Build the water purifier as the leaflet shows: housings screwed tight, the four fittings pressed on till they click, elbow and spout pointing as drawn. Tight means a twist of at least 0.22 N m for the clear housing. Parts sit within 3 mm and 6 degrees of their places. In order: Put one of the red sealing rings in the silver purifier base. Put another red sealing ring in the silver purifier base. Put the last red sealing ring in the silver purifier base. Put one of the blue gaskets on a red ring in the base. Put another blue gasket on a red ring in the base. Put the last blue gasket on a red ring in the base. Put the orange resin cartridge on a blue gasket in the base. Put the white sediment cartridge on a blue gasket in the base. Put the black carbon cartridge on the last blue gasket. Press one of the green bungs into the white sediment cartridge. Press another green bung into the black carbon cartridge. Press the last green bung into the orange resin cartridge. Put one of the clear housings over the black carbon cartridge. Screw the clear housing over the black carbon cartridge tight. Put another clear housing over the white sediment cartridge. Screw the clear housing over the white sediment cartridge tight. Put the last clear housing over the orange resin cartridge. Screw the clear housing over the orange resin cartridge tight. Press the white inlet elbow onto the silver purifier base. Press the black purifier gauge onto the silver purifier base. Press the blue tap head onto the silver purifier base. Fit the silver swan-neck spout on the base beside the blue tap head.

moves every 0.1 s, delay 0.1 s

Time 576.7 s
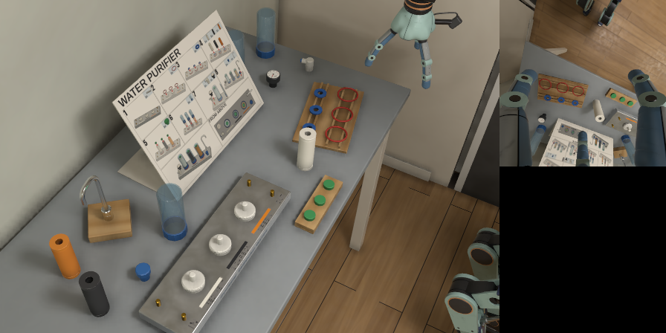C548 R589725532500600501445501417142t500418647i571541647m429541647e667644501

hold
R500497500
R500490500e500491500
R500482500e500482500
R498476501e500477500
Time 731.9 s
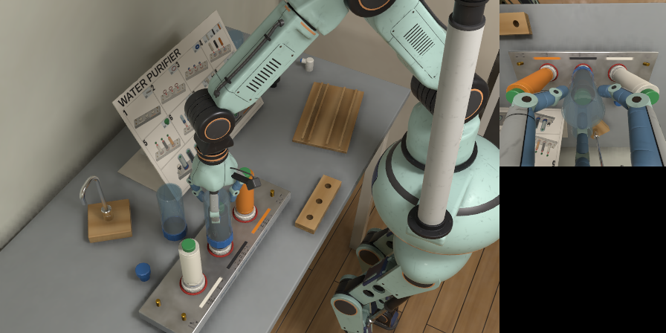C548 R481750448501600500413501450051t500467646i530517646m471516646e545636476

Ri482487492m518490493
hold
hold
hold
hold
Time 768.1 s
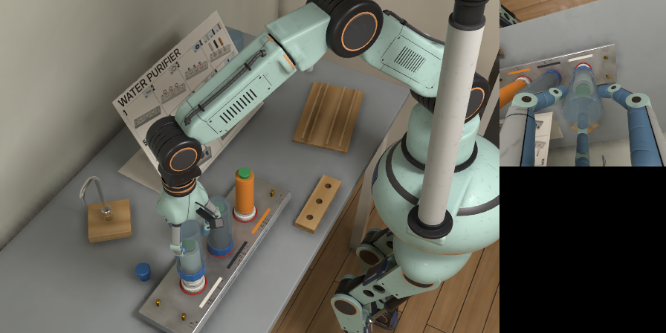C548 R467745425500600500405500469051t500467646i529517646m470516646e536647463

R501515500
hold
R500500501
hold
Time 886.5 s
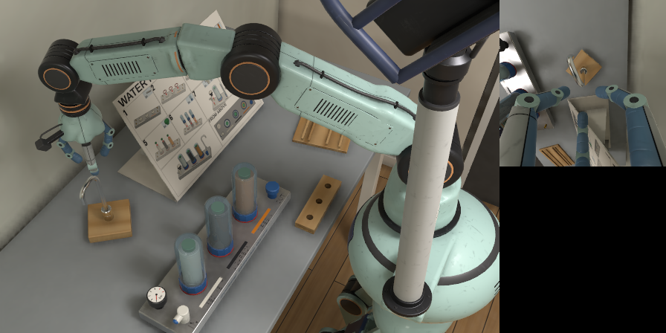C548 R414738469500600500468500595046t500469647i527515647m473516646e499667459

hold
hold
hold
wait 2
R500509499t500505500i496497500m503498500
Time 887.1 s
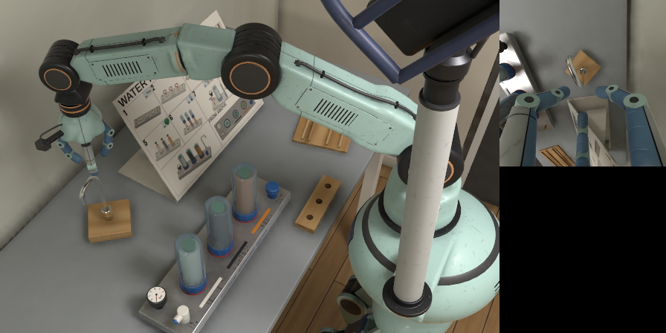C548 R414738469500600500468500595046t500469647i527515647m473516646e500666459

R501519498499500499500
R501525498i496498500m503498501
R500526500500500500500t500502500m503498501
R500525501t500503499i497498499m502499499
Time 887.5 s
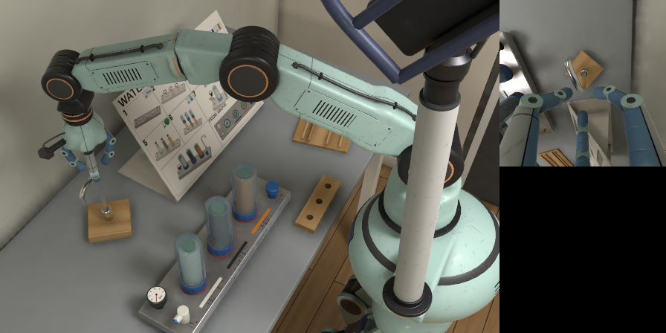C548 R414745469501600500468501595038t500474647i523513647m475514646e499668460

R500526500t500506498i492496497m507496497
R500525500t500499500i499500500m502499500
R500523500t500498501i502501501m500500501
R500519501
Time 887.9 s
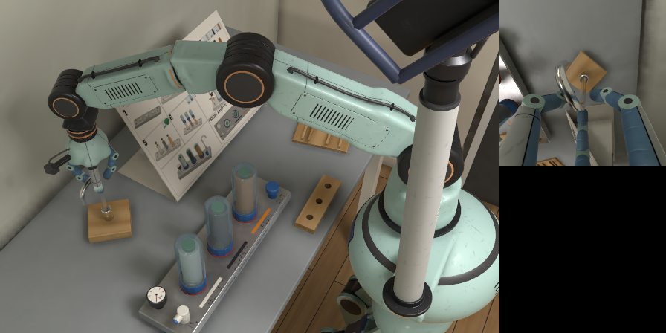C548 R414756469501600500468500595028t500478645i518511645m480511645e497672460

R500515500
R500508500
R500503500
hold
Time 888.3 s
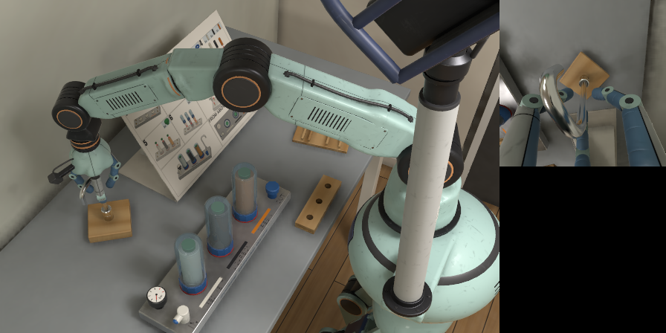C548 R414763469501600500468500595033t500475647i521512647m479512646e496674460

hold
Rt500505500i496498500m504498500
hold
Rt500505500i496498500m504498500
Rt500505500i495497500m504498500
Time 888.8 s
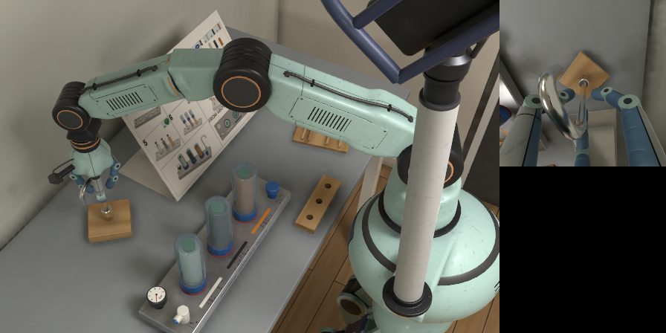C548 R414763469500600500468500595027t500479647i519511647m481511647e496674460

Rt500505500m504498500
Rt500505500i495497500m504498500
Rt500505500i495497500m504497500
Rt500505500i495497500m504497500
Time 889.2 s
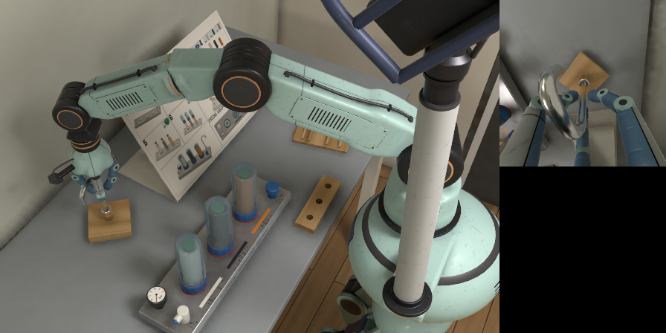C548 R414763469500600500468500595017t500485647i514508647m485509647e496674460

Rt500505500i495497500m504497500
Rt500501500i499499500m505498500
Rm505498500
Rt500505497i493495496m505497497
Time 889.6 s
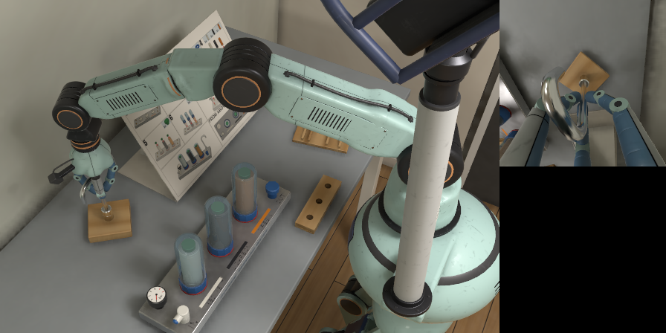C548 R414763469500600500468500595008t500488647i511507648m489506647e496674460

Rt500513494i484491491m512493492
Rt500515492i481489488m515491489
Rm515492490
hold
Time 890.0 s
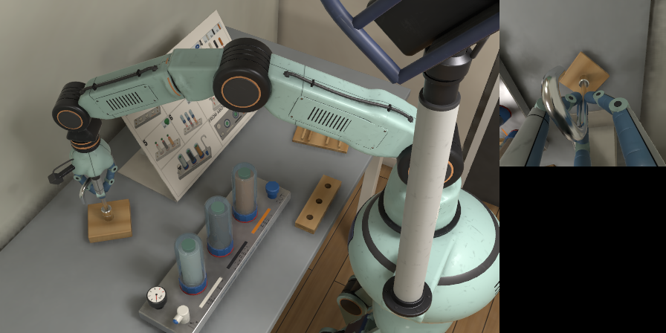C548 R414763469500600500468500595005t500490646i510506647m491505646e496674460

Rt500513493
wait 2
R500493500
R500487500
R500483500
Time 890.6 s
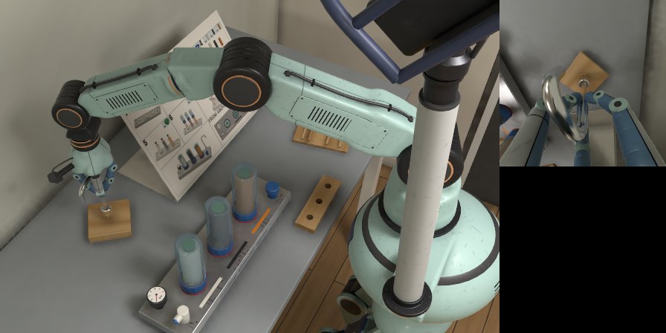C548 R414761469500600500468500595005t500490646i510506647m491505646e496674460

R502482501500497500500t500514493i482488488m516491490
R511479503500487500500t500516492i480487486m518490488
R522477507500476500500t500517490i477486484m520489486
R530479510500470500500t500518490i476485483m521488485
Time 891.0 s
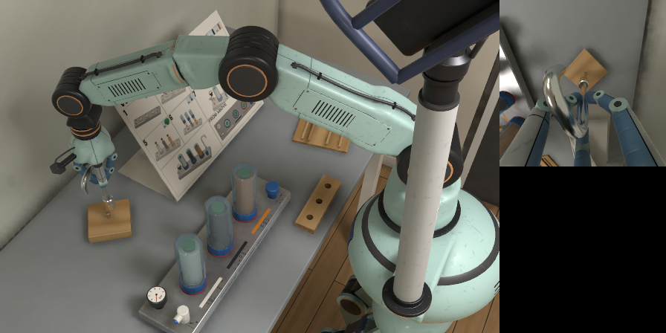C548 R417753470500600500456500590005t500490647i510506647m491505646e499668460

R535486511500467500500
R536491511499466500500i477485483
R534493510499466499500
R533493510500466499500
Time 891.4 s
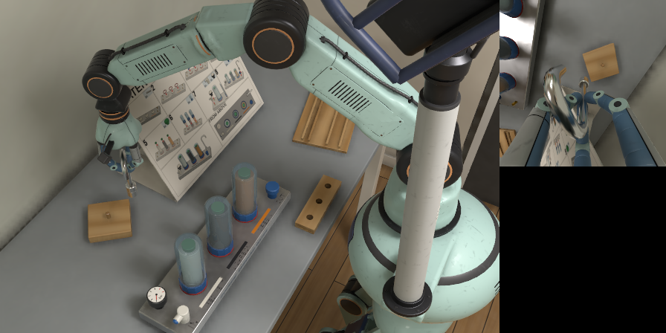C548 R433747475500600499418500557005t500490647i510506647m491505646e509652462

R532494510500466500500
R531494510500466500500
R531494510500466499500
R531494509500466499500
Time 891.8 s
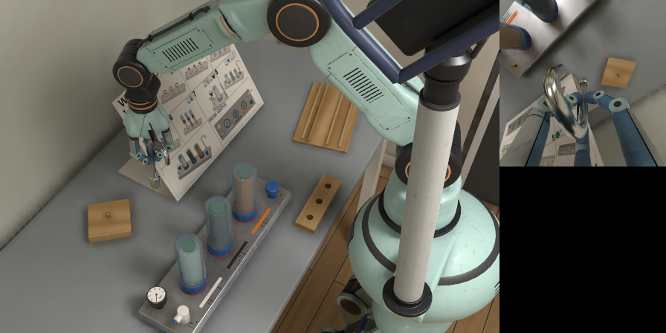C548 R447745479500600500400500509005t500490647i510506647m491505646e519642464

R530495509500467500500
R530495509500466500500
R530494510500466500500
R530494510500466499500
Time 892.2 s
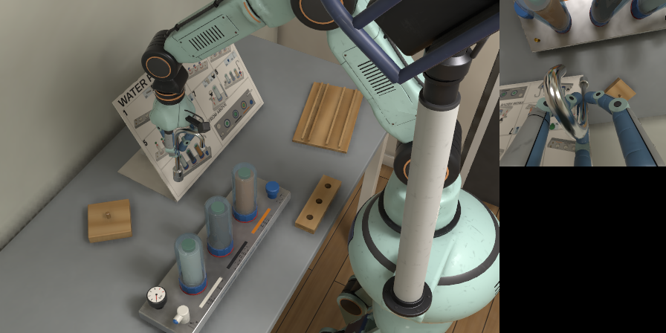C548 R460743483500600500409499458005t500490647i510506647m491505646e529634465

R531494509500466499500
R532495510500466500500
R532494510500466500500
R533494510500466499500
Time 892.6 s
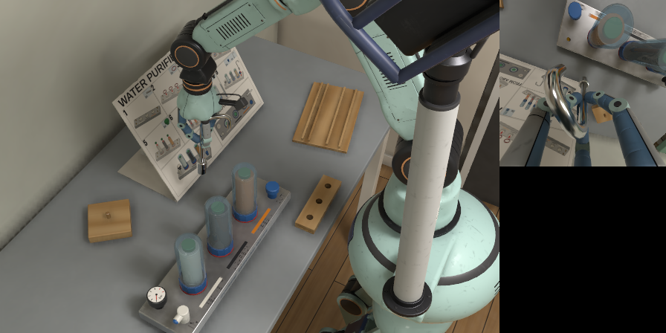C548 R474741487500600499441499419005t500490647i510506647m491505646e539628465

R535495511500466500500
R537497511500467500500
R537500511500468499500
R529508509501472499500
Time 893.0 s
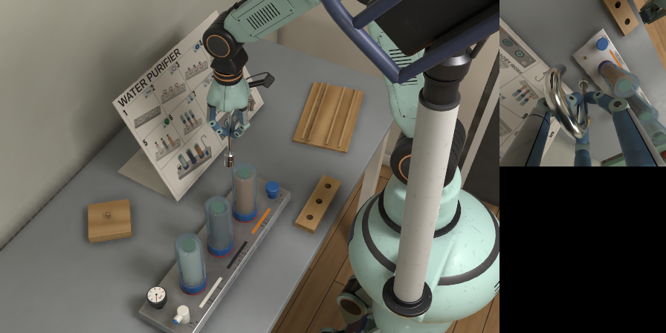C548 R490739492500600499488499401005t500490647i510506647m491505646e549623464

R520513506501479500500
R510510503500489500500
hold
hold
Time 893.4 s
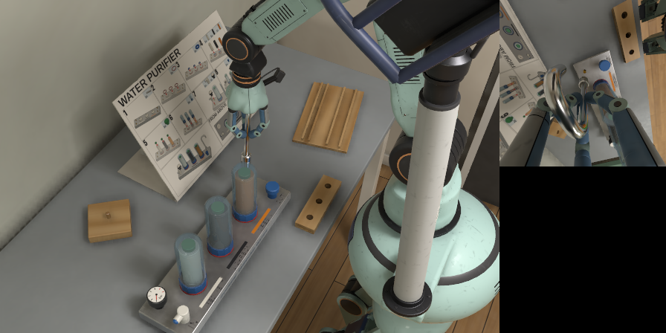C548 R497743494500600499514499401005t500490647i510506647m491505646e553622464

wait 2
Ri478484483m521489485
hold
R500499500500499500500
hold
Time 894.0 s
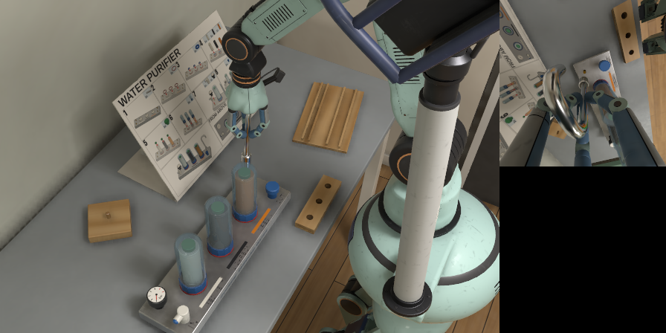C548 R497743494500600500514500401004t500490647i510506647m491505646e552622464

R500500500
R500502500
R501509498502501499500
R501516497504501497500
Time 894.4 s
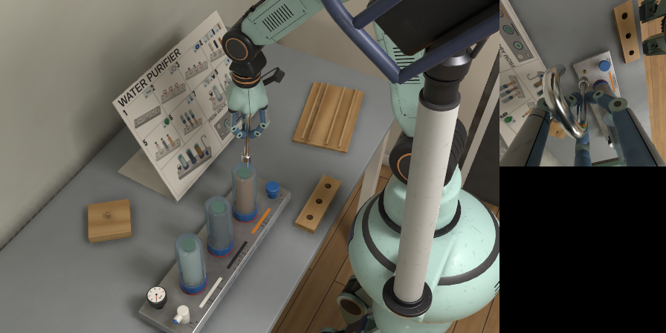C548 R497743494500600500515500401004t500490647i510506647m491505646e552622465

R501519496505500497500t501518489
R502520496504501497500
R502520497
R500519500501500500500
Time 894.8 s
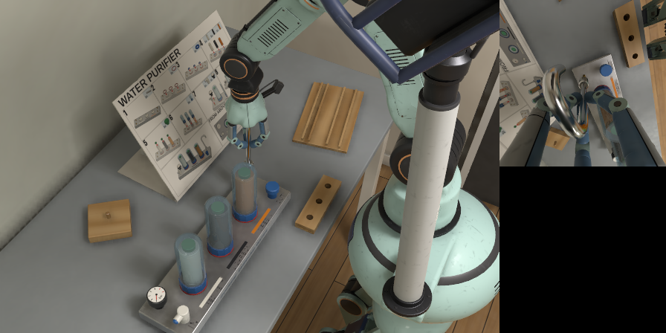C548 R498751493505600506513505401004t500490646i510506647m491505646e547624466

R500514500
R500509500
R500506500
R501505500
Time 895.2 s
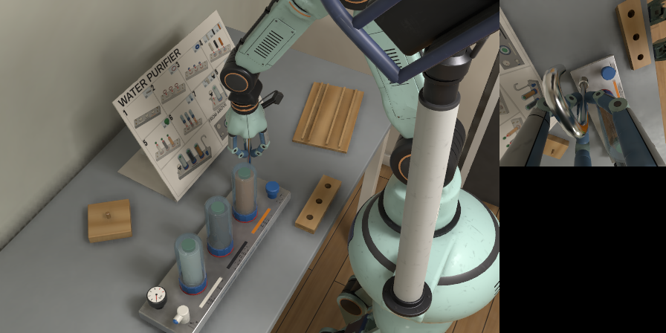C548 R498758493505600506513506401004t500490646i510506647m491505646e542627467

R501503500
R500501500t501518490
Rt501518490
Rt501518490
R500500500t501518489
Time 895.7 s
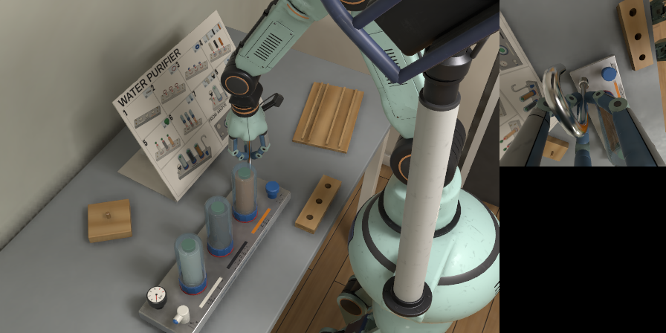C548 R498759493505600506513506401004t500490647i510506647m491505646e541627468

R500503500t501518489
R500507500t501518489
R500509500t501518490
R500508500t501518490
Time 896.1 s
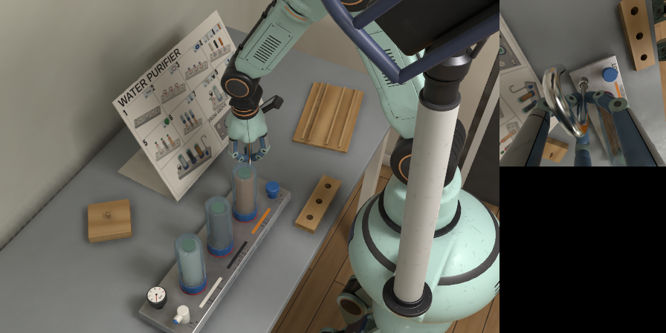C548 R498761493505600506513506401004t500490646i510506647m491505646e540628468

R500508500t501518490
R501511500t502518489m520490486
R501511500i476487483m520489485
hold
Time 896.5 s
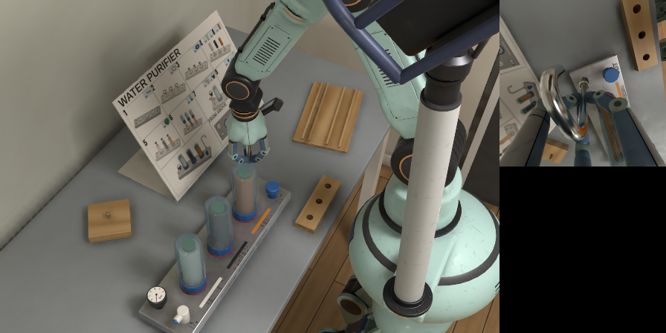C548 R498762493504600507513506401004t500491646i510505646m491505645e539629469

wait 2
R501505500
R501502500
R500499500
R500496500
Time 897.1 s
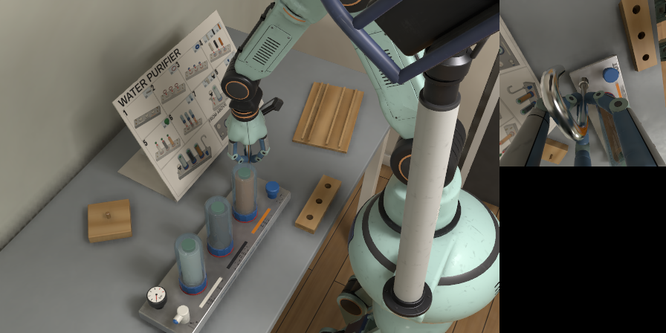C548 R498762493504600506514506401004t500491646i509506646m491505645e539629469

R500496500
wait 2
R501499500t500509496i488492493m511494494
R501500500t500499500i499500500m500499500
R500500500t500498500i502501500m498501500
R500501500t500496500i503502500m497502500
Rt500489499i509505499m491505499
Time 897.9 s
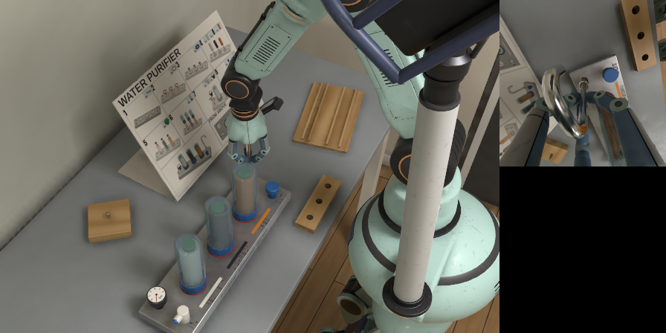C548 R498762493504600506514506401008t500488647i511507647m489506646e540628469

Rt500487500i512506499m488508500
Ri509504500m492505501
Ri504502500
hold
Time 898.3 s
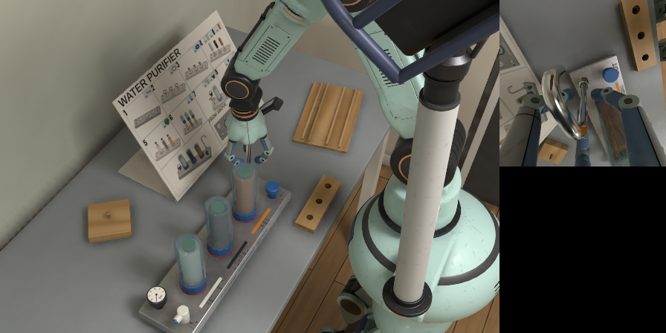C548 R498762493504600506513506401032t500476646i521512646m479512646e539628469

hold
R500486500
R500471500
R500461500
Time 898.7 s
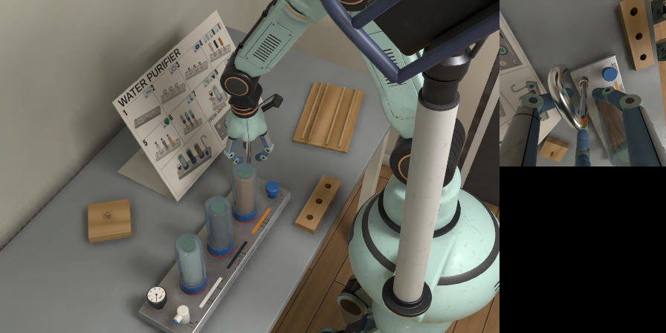C548 R498758493504600506513506401034t500475646i521513646m479512646e541628468

R500457499
R501455499
R502454499
R508457496
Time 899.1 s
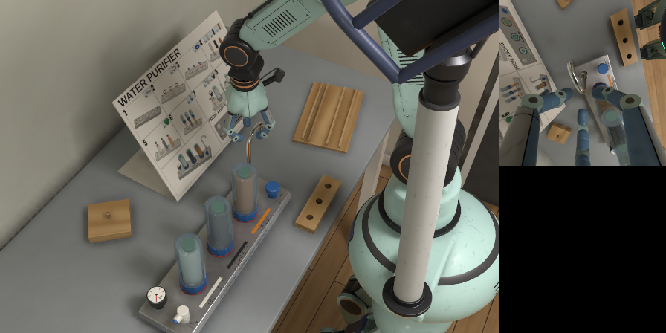C548 R498739493504600507513506401034t500475646i521513646m479512646e554621462

R513459493
R516468491
R515478491
R509489495
